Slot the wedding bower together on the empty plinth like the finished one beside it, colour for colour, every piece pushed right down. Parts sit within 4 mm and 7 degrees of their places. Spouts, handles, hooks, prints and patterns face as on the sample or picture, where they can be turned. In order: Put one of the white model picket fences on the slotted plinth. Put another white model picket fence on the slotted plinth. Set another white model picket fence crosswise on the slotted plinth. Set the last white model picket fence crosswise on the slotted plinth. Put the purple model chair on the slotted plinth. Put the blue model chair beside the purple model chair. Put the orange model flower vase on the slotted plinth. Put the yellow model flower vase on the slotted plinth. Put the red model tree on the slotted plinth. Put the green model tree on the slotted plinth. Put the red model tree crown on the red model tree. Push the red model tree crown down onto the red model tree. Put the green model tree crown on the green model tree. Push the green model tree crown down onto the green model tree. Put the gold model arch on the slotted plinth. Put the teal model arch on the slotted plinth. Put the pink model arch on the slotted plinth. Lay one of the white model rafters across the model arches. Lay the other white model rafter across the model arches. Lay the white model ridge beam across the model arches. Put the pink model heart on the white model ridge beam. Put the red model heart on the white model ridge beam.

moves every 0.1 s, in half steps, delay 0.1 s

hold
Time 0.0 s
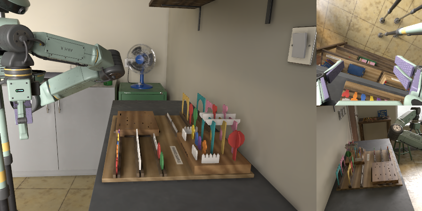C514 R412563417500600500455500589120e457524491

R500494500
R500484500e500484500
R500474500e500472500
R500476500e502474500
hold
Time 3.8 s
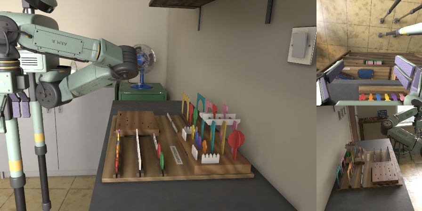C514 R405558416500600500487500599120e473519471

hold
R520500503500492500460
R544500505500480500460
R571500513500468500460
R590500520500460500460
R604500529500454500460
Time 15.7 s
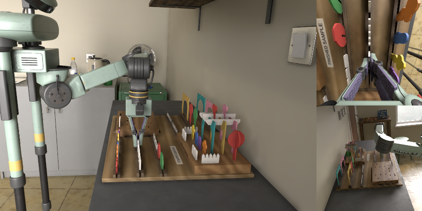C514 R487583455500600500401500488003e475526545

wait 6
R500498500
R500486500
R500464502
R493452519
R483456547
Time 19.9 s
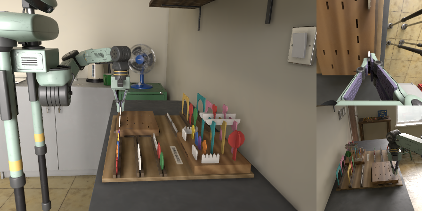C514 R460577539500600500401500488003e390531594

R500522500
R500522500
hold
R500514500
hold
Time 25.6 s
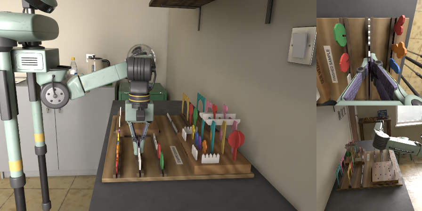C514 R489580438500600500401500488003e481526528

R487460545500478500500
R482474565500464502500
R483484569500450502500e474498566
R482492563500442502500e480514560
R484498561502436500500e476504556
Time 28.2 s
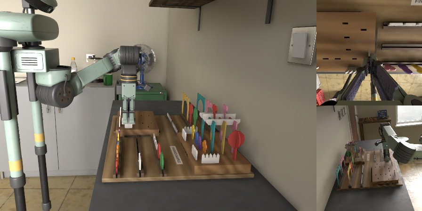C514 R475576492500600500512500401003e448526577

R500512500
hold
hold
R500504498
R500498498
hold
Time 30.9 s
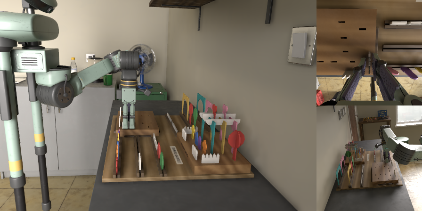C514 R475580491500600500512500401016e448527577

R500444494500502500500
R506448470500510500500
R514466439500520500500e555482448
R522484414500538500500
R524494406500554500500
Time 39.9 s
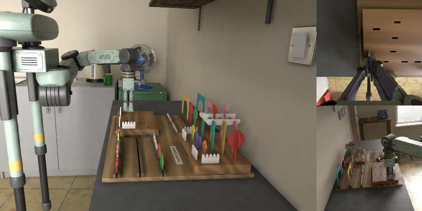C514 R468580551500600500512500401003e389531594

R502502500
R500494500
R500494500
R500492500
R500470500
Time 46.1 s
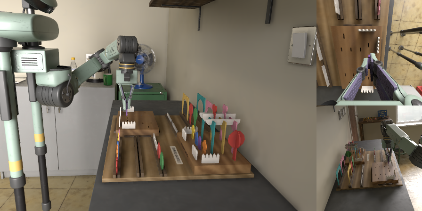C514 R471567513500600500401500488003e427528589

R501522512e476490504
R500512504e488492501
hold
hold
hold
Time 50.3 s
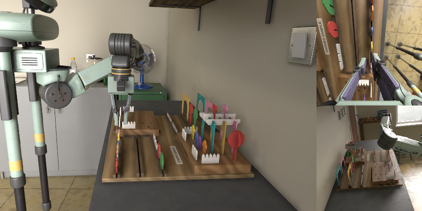C514 R472565455500600501401500488016e472518544

R503538424e535522427
R503548460
R501556486
R500552500
R500538502
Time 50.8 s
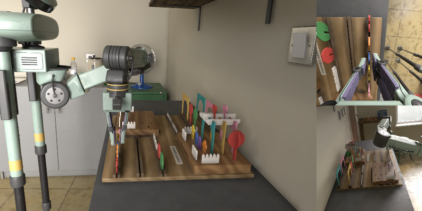C514 R472576438500600501401500488016e480523528

R502520502
hold
hold
R500500500
R500500500500500500484
hold
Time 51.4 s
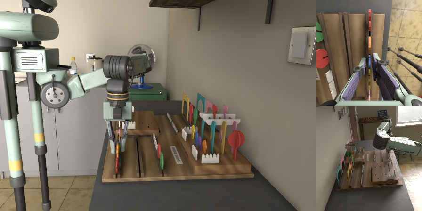C514 R473581439500600500401500488016e481525529

hold
hold
hold
hold
hold
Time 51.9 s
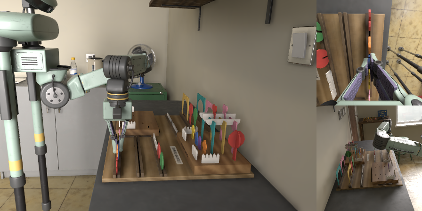C514 R472581439500600500401500488003e481525528

hold
hold
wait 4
R500498500
R500494500
R500474500
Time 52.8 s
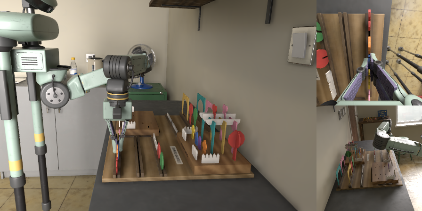C514 R472581439500600500401500488003e481525529

R500452500
R500426506
R499414516
R499420548
R497438580
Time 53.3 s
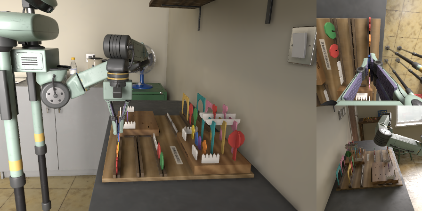C514 R472564441500600500401500488003e478519530

R496460611
R494480625e459528609
R495494629
R497498633e430526615
R495498633e402502617
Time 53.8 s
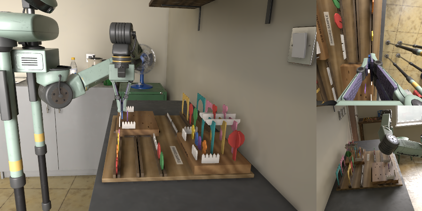C514 R471556471501600499401500488003e468523555

R493498631e387498608
R493498633e374498599
R495500633e364498586
R497508625e364496567
R496518617e373504553
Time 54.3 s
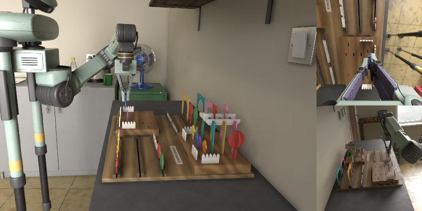C514 R470556506500600499401500488003e437523582

R496534594e400516539
R497550572e418514526
R499556540e449512516
R499554520
R500542506
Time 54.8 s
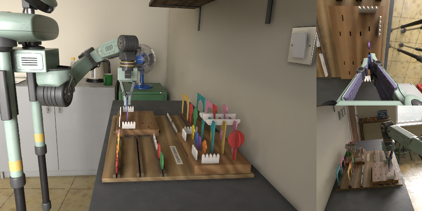C514 R469567525500600500401500488003e413527592

R500530500
R498514498
R500504500
hold
R500500500
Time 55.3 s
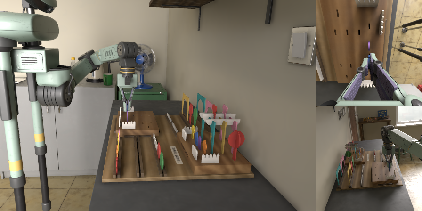C514 R469572526500600500401500488003e412530593

hold
R500504500
R500508500
R500510500
R500510500
R500510500
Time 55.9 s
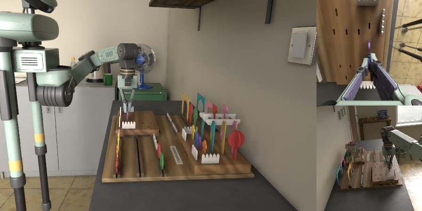C514 R469574526500600500401500488003e412530593

R500510500
hold
hold
hold
R500510500
R500518500
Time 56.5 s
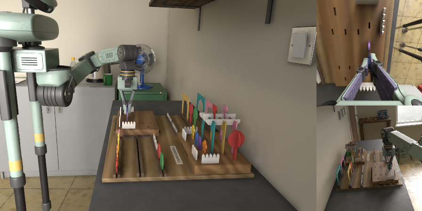C514 R469575526500600500401500488003e412531593

R500522500
R500522500
hold
hold
R502508502500500500510
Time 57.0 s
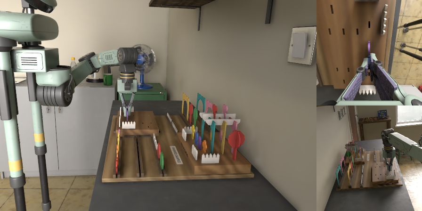C514 R469578526500600500401500488003e412532594

R502506502
R500504502
R500500502
R500496500
R500490500
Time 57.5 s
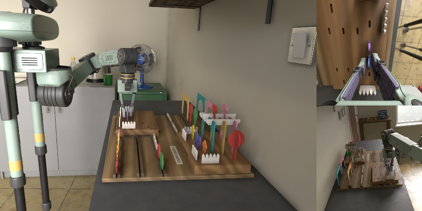C514 R469578526500600500401500488016e412533594

R500468500
R500444498
R499432490
R500434476
R504454438
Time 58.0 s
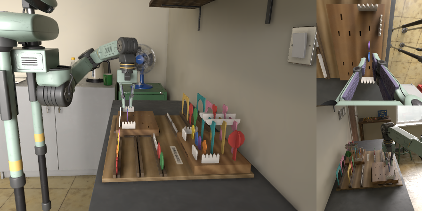C514 R469566524500600500401500488016e412528592

R505476399
R506492379e593446448
R505500375e614474442
R506502377e628500435
R507504375e631508423
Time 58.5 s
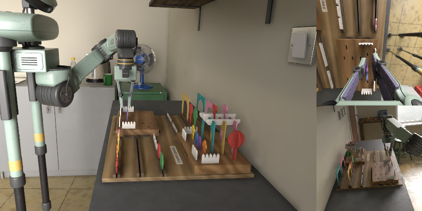C514 R471561497500600501401500488016e433515581

R507504373e618500410
R506504377498500500500e610510402
R504504377e595506395
R505506375e590514386
R505504373e574508381
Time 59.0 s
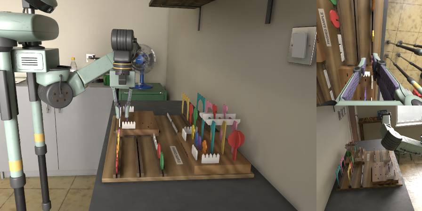C514 R472562464500600501401500488016e464516556

R505506375e556502380
R506510379e550518380
R506516387e541522389
R506532413e526520418
R504544446
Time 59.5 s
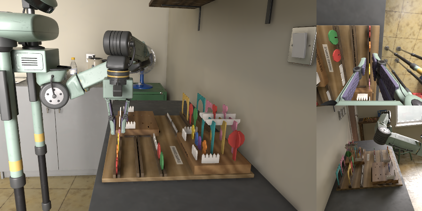C514 R473564432500600501401500488016e479519523

R502556476
R502560494
R500552500
R500536500
R500518502
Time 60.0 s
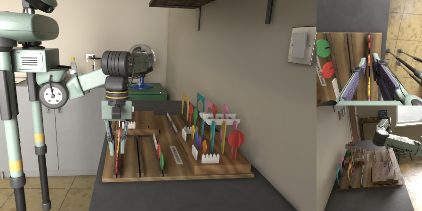C514 R474578427500600500401500488016e483524517

R502506502
hold
hold
R500500500500500500484
hold
hold
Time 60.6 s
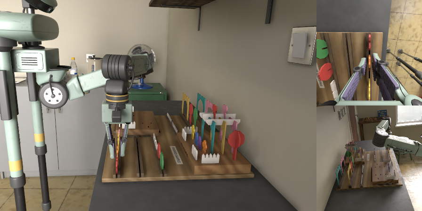C514 R474579428500600500401500488014e483525517

hold
hold
hold
hold
hold
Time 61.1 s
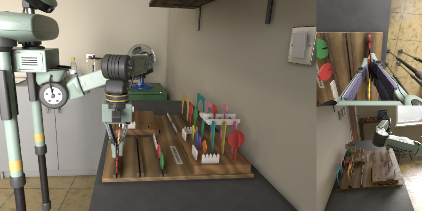C514 R474579428500600500401500488003e483525517

hold
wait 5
R500486500
R500466500
R500444504
R499428510
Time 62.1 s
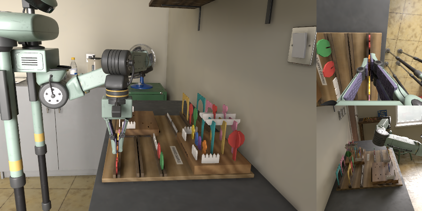C514 R474575428500600500401500488003e483524517

R498424532
R499434568
R499456598
R498478616
R498494620
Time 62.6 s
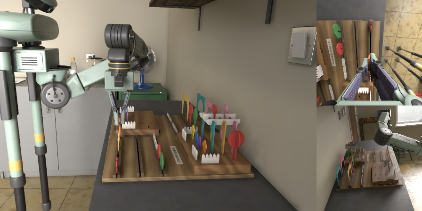C514 R474558444501600499401501488003e477518529

R497500627e464536613
R498502624e451532610
R499504626e428512615
R496504623e417508608
R496508617e407506599
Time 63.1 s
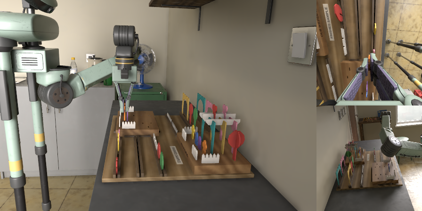C514 R473558477501600499401501488003e464524560

R497518606e402504587
R498528590e410504568
R499538566e435516551
R499542546e454516533
R500538526e467506520
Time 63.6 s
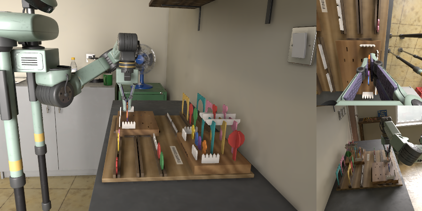C514 R472566501500600500401500488003e440528583

R499530512e475494512
R500520504e484490505
hold
hold
hold
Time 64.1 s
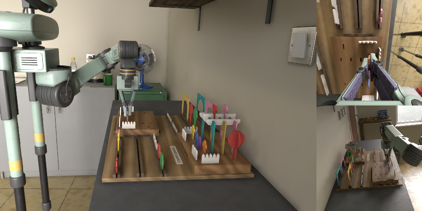C514 R472571503500600500401500488003e436526584

R500504500
R500510500
R500512500
R500510500
R500510500
R500508500
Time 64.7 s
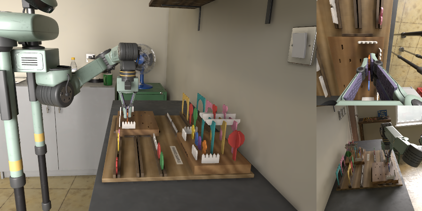C514 R472573503500600500401500488003e436527585

R500506500
hold
hold
hold
R500510500
R500518500
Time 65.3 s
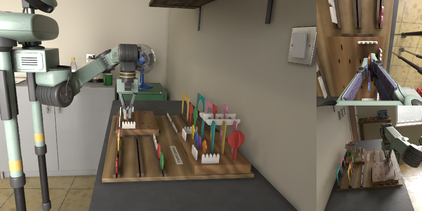C514 R472574503500600500401500488003e436528585

R500522500
R500522500
R500516500
hold
hold
R500510500500500500510
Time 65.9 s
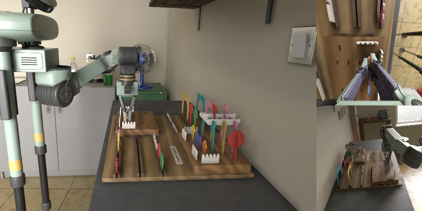C514 R472577503500600500401500488003e436529585

R500506500
R500500500
R500492500
R500494500
R500492500
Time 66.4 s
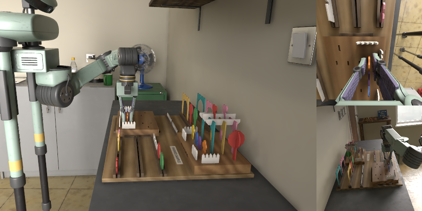C514 R472577503500600500401500488016e436529585

R500470500
R500446500
R500434494
R501436484
R501454450
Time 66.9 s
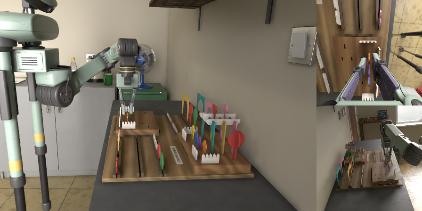C514 R472565502501600500401501488016e437523582

R498478412
R498498388e589472424
R498506384e600492415
R498510382e606508407
R496512384e589504402
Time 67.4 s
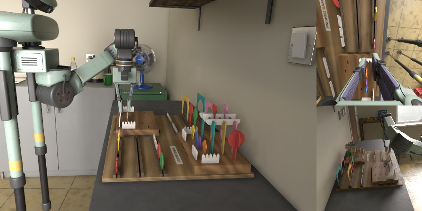C514 R472561480500600501401500488016e453516567

R496518388e583516400
R497524398498500500500e568516405
R499534428
R499544456
R501552482
